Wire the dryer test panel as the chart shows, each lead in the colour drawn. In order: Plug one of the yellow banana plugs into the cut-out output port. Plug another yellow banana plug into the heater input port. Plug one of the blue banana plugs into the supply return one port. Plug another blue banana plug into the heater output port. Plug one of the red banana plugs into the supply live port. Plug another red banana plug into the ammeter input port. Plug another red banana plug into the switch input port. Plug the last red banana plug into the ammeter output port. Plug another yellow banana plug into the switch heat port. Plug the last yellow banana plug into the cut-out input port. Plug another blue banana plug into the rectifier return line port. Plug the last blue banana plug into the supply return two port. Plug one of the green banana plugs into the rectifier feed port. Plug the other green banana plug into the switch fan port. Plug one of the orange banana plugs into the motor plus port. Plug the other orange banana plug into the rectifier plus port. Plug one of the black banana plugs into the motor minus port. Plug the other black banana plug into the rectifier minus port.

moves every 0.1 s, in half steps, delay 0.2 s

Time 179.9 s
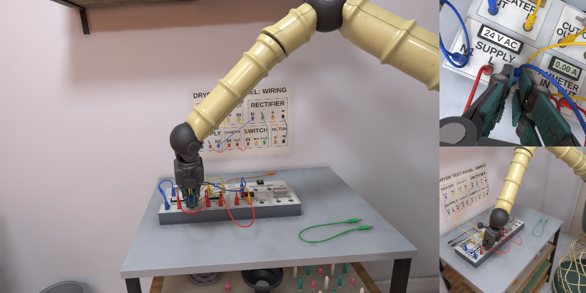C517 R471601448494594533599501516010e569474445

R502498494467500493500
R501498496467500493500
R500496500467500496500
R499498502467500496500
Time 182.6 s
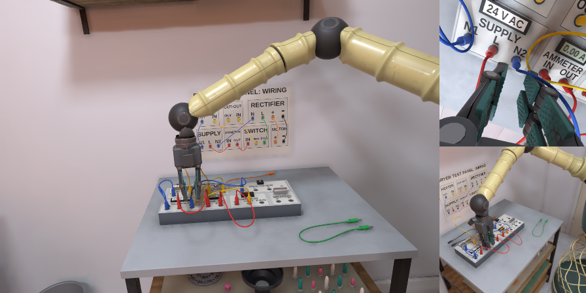C517 R472590447502599488598500520025e583487471

R573404492491468495500e571462527
R596424493488464496500e582472536
R614456492489460494500e588484543
R627482490489458491500e589496546
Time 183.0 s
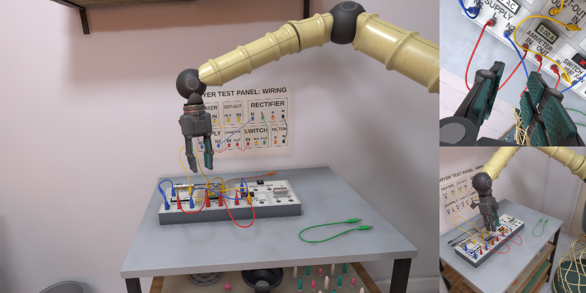C517 R486568446506599484592501539034e599478476

R630492489489458491500e587502542
R627496493490460490500e582506538
R627496490490460490500e580506534
R625498488490458487500e574506529
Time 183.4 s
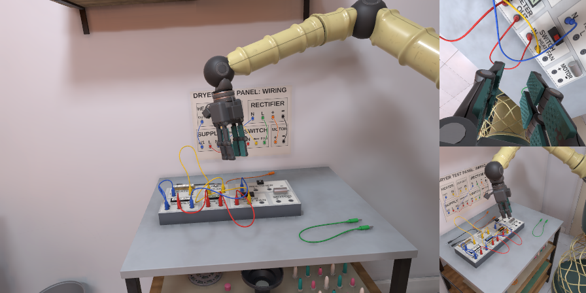C517 R513564444516597480576501565034e618477485

R625500488493458487500e572508525
R624504490493460487500e571510524
R625502488493460487500e567508519
R624500487494458485500e564508516
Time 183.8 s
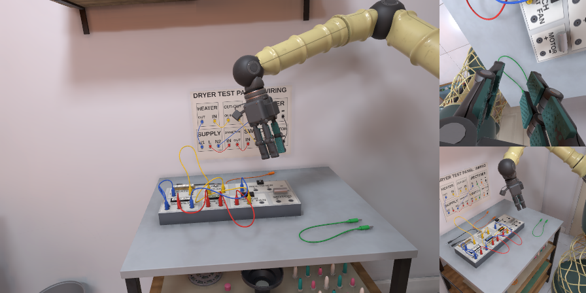C517 R540563442528594482553500585034e635479491

R621510488496458486500e558512514
R618524488496458486500e553516514
R607550489499460486500e533524516
R591574489500464487500e512532517
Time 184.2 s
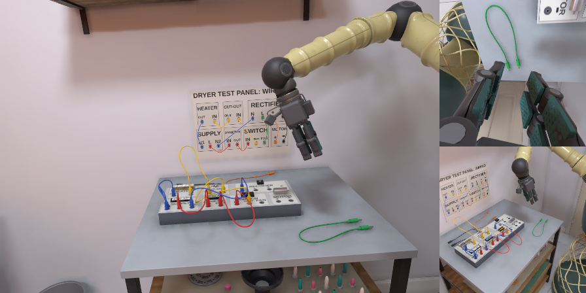C517 R566565439541591489525500597034e649481495

R570598490500468487500e486542520
R553610494499472489500e468548520
R541612497499476492500e459554518
R534606497501478493500e458550517
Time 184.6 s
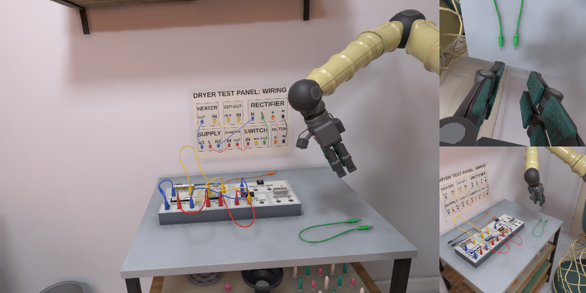C517 R584583437550587500499500600034e648490499

R525578497501484496500e464540509
R517550495501490498500
R508524496500494500500
hold
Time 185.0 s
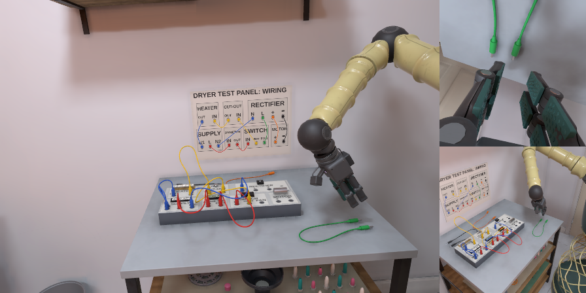C517 R591603437554584508485500599034e640498501

hold
hold
R498512499500502500496
R498526496500504500490
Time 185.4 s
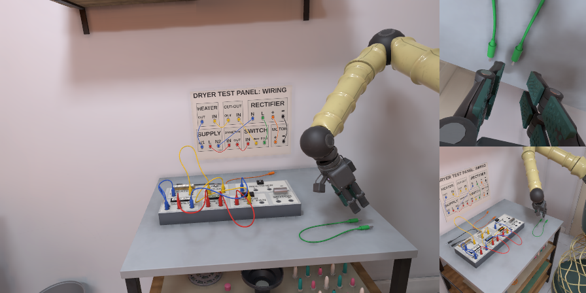C517 R592604436554584509483500599034e640499502

R498536496500504500500e485524506
R498536496e485526506
R500530497500502500500
R500522497
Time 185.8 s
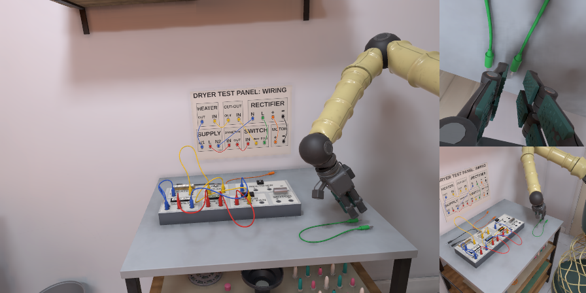C517 R591611436554584507486501599024e637503502

R500516497
R500514497
R498508499
R500508500499500502490
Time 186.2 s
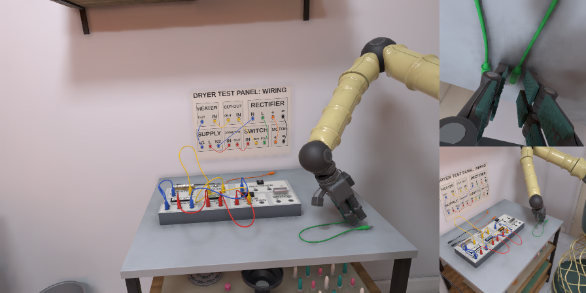C517 R591615435554584507486500599024e634505503

R500508500499500502490
R500508500500500500490
R501506498500500500484
R500506500
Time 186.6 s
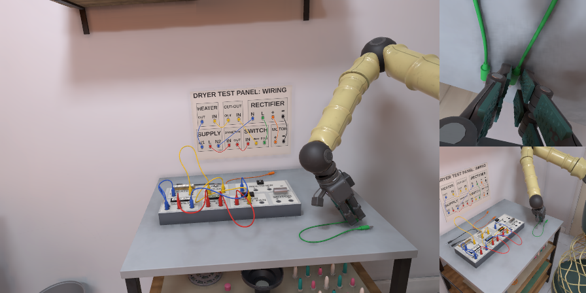C517 R591615435554584508486500599015e634505503

hold
R500504500
R500492500
R500476500e513492500
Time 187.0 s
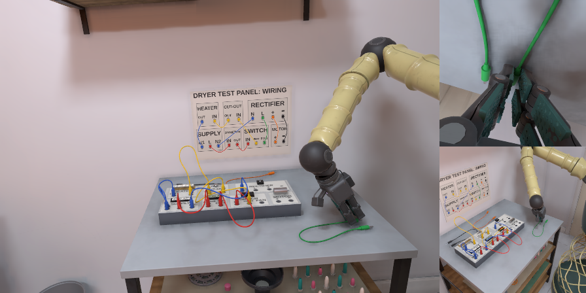C517 R591615435554584507487500599010e635505503

R500458500e521484499
R500448500
R500454500
R500466500
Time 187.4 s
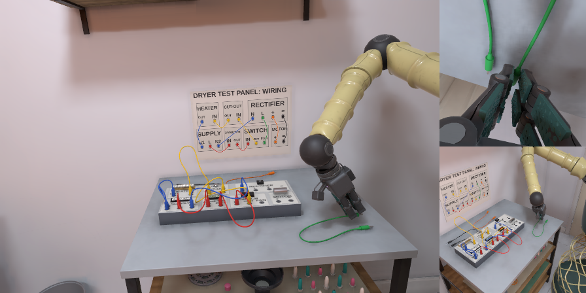C517 R591608435553584507486500599010e639501502

R500482500
hold
hold
R489480501499500504500e516492500
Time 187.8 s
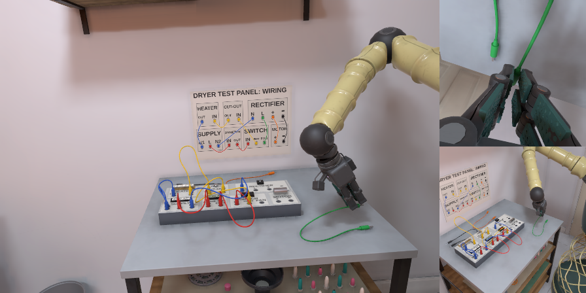C517 R591603435554584507486500599010e640498501

R476458504497498513500e533484498
R464430507498498522500e551472495
R454410509496498527500e566464492
R447400511495498532500e573466490
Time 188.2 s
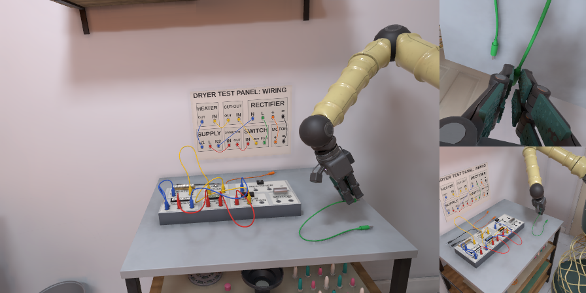C517 R587594436546589507486500599010e647494500

R443400513493498533500e570472490
R439404515495498535500e560478490
R432410520494498536500e553490494
R424428533493496541500e553510502
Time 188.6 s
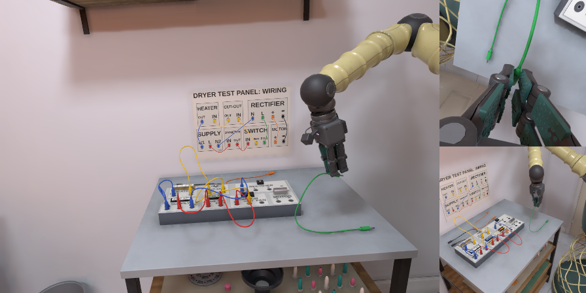C517 R574573439522597503484500599010e661487498

R417452548492496545500e552528509
R414492564491496546500e546550517
R411526575492496545500e539564524
R417552580493498543500e532574524
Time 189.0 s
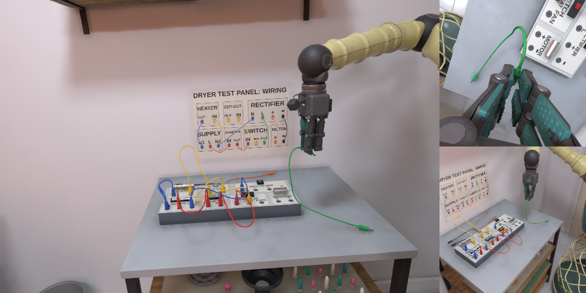C517 R557562449491600498481501598010e671492500

R423562582493498541500e529580524
R430566577493498541500
R432572571493498538500
R446584560495498532500
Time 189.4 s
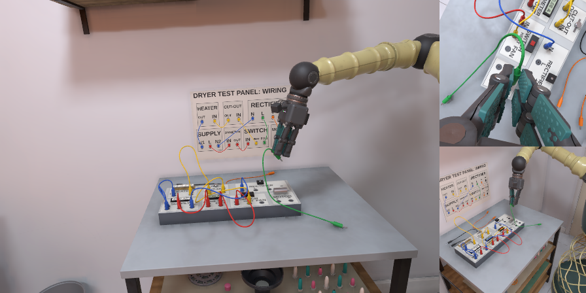C517 R540574466463593491479501598010e676508505

R462592544496500527500e513568513
R474586525496500520500e504560511
R480572512498500512500e491540508
R483552502e482524506
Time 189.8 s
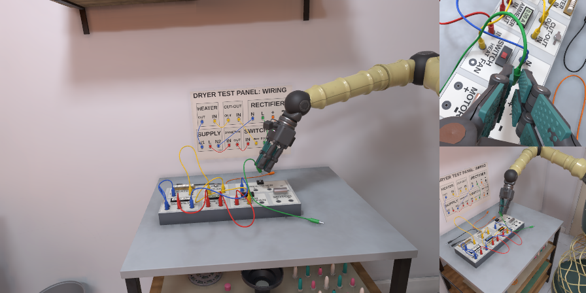C517 R531592476446583487477501597010e677521507

R485536496e481516505
R491518495e487506503
Re494500501
hold
